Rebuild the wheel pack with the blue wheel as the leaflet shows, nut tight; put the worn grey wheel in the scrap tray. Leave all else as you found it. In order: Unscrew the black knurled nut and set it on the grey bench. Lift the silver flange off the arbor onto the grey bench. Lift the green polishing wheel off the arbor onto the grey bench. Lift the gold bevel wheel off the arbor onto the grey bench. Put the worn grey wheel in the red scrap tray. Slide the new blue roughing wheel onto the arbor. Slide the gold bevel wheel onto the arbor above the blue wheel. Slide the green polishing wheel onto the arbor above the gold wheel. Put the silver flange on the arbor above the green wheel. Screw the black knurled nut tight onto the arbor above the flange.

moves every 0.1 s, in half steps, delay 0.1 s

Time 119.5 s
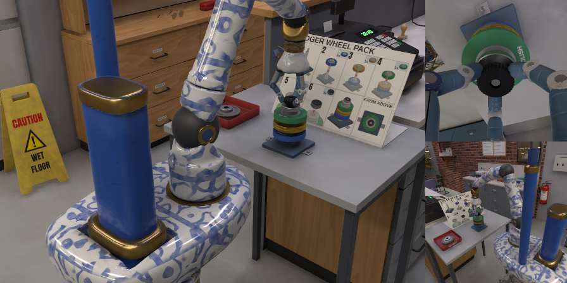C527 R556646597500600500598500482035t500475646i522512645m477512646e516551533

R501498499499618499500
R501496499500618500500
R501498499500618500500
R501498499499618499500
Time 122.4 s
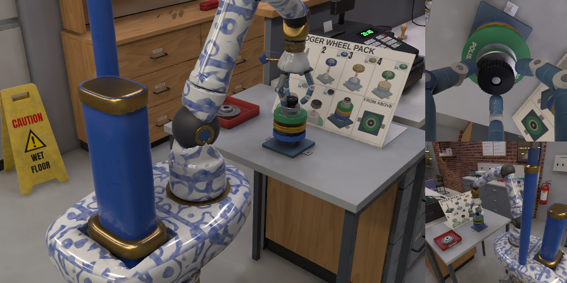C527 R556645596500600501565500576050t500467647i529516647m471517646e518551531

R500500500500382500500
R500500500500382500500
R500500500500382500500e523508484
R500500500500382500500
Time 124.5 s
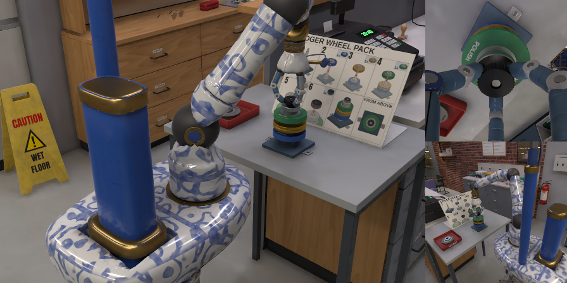C527 R556646596500600500437500422035t500475646i522512646m476514646e538560520

R500498500500618500500m514491494
R500498500500618500500t500512495i484492492m515490493
R500498500500618500500i482491492m516489493
R501498501501618499500
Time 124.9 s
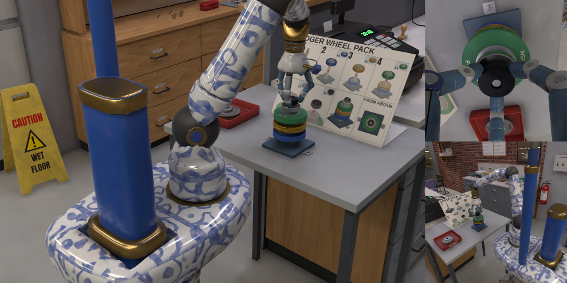C527 R556646596500600500400500500035t500475646i522512646m477514646e531556524

R501498501501620499500
R501498501500620500500
R503498500500618500500i483493492m514490493
R503498500499616499500
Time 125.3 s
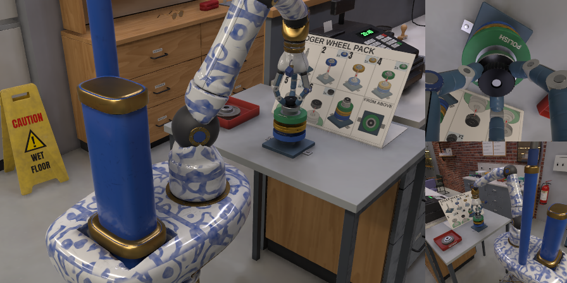C527 R556646596500600500437499578035t500475646i523512646m478514646e524553527

R503498500499618499500t500511496i483493493m512490494
R503498500500618500500e490496509
R503498500500620500500
R503498500500618500500
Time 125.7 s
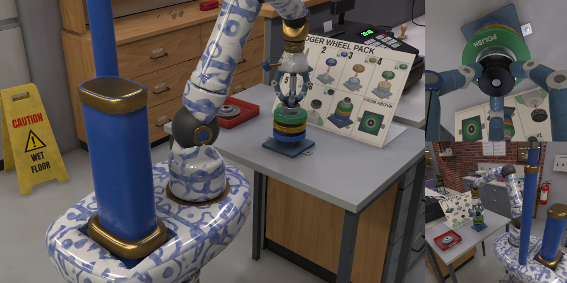C527 R555646596500600500520500598035t500475646i523512646m478514646e520552530

R503498500500618497500i484494493m511491494
R504498499499618499500t500511496i485495494
R504498499500620500500m511492495
R503498497500620500500t500510496
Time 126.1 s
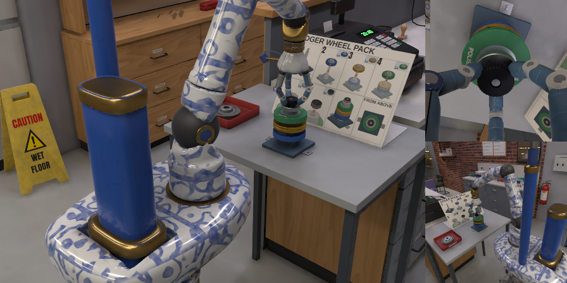C527 R555646597500600500582500557035t500474646i522512646m477513646e517551532

R501498499499620499500i486496495
R501498499499618499500
R501498499499618499500
R501498499500618500500
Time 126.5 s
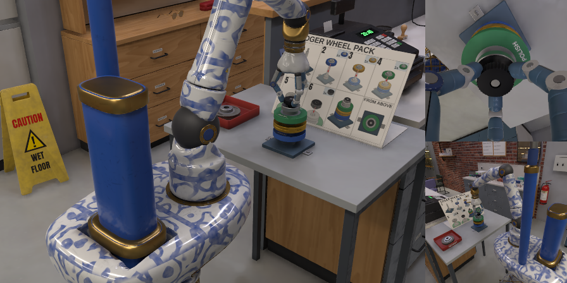C527 R556646597499600500592500461035t500474646i521512646m476512646e514551535

R501498499500618500500e494498503
R500498497499618499500i488495495
R500498497499618499500
R500498500500592500500t500505498i494497498m507497498
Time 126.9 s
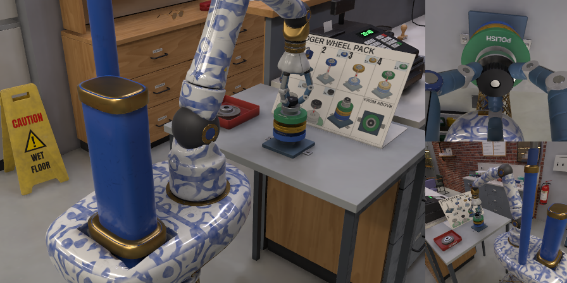C527 R556646597500600500528500404035t500474646i521512646m476512646e513550536

R500498500500546500500t500501500i500501500m501500500
Rt500499500i501501500m499500500
Rt500498500i501501500m499500500
Rt500498500i501501500m498500500
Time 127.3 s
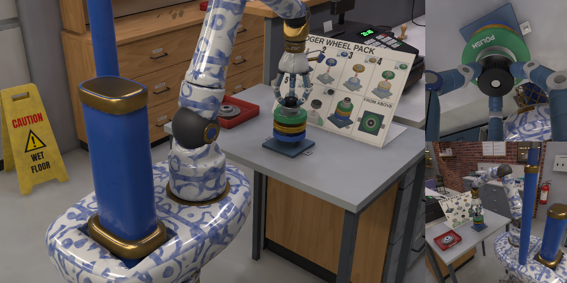C527 R556646597500600500486500401038t500473647i523513647m475514647e511550537

Rt500497500i502501500m498501500
Rt500495500i505503500m496503500
Ri505503500
Rt500497500m498502500
hold
